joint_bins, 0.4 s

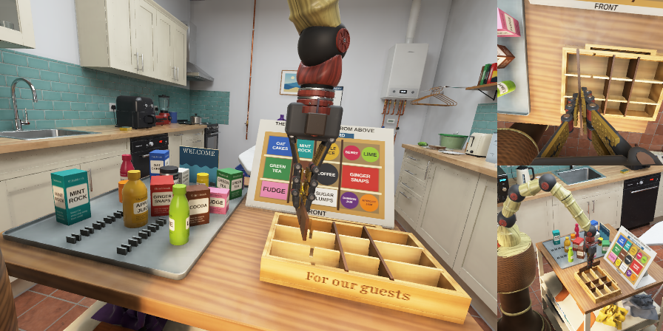R joints 39 27 29 88 1 36 133, 489 -367 129, -1 1 -100, 14 -99 -1, 4. Torso joints 361. Base. Camera 39 -360 288, 95 22 -22, 24 -97 7

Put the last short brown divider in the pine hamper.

133 142 127 115 127 128 142 0 128 128 128 128
